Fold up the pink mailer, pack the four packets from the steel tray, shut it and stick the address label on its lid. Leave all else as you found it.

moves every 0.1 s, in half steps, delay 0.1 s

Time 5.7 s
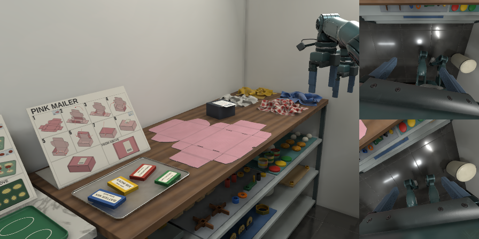C519 R669592583499600500580501560110e740550606 L621570522500600499580501560110e616526449

hold
R500496500 L500496500
R500486500e500486500 L500486500e500486500
R500472500e500470500 L500472500e500470500
R500458500e500458500 L500458500e500458500
R500448500e499454498 L500448500e503454500
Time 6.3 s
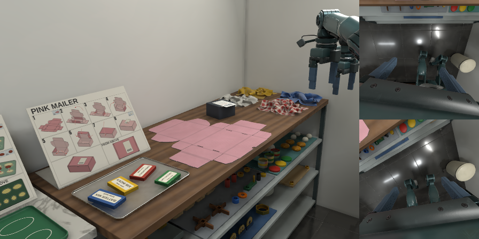C519 R669588583499600500580501560110e740547606 L621566522500600499580501560110e616523449

R500446500e499452498 L500446500e503454500
R500454500e500456500 L500454500e500456500
R500456500e500456500 L500456500e500456500
R500456500e500456500 L500456500e500456500
R500456500e500456500 L500456500e500456500
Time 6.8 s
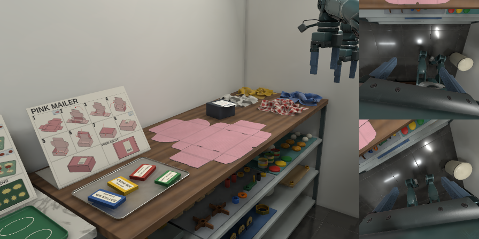C519 R669575583499600500580501560110e740536606 L621553522500600499580501560110e616512449

R500458500e500456500 L500456500e500456500
R500456500e500456500 L500456500e500456500
R500458500e500458500 L500458500e500458500
R500460500e500460500 L500460500e500460500
R500462500e500460500 L500462500e500460500
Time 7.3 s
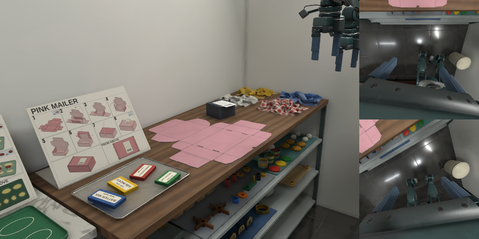C519 R669563583499600500580501560110e740524606 L621542522500600499580501560110e616500449

R500468500e501462502 L500470500e497462500
R500482500e500474503 L500482500e496472498
hold
hold
R500498500
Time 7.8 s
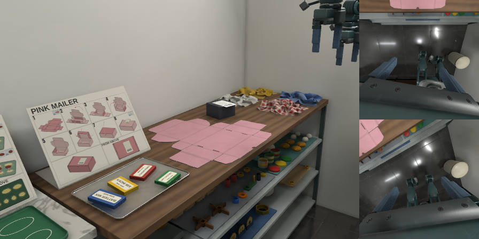C519 R669558583499600500580501560110e740517606 L621537522500600499580501560110e616492449

hold
hold
B502501501
B506505503
B513510506
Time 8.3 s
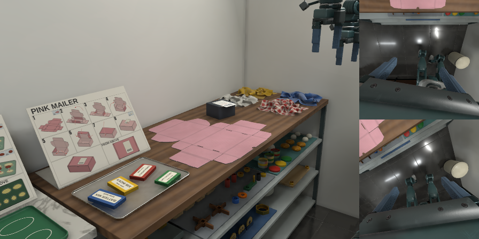C519 R669558583499600500580501560110e740517606 L621537522500600499580501560110e616493449

B520516510
B526522514
B532527517
B537531519
B542534521
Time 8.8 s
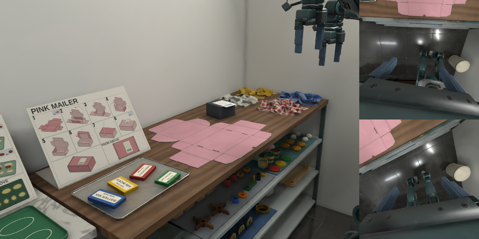C519 R649558585499600500577501564110e722517610 L604537521500600499577501564110e604492448

B545537522
B546538523
B547540524
B547540525
B545538524
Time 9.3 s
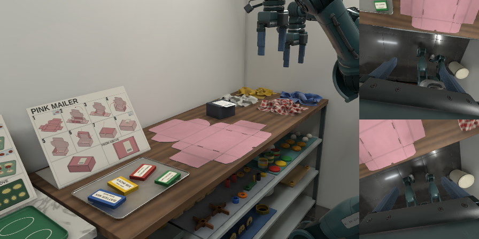C519 R612558585499600500571501570110e683517616 L572537518500600499572501570110e579493445

B543535522
B540533520
B536530519
B530525516
B525520513
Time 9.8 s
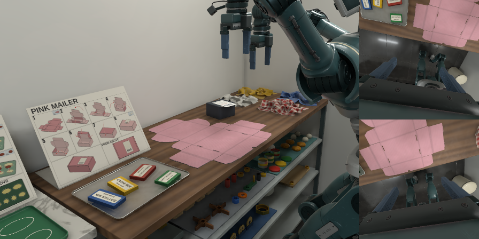C519 R578558582500600500566500575110e646517619 L543537512500600499566501575110e555493440

B519515509
B512510506
hold
hold
hold
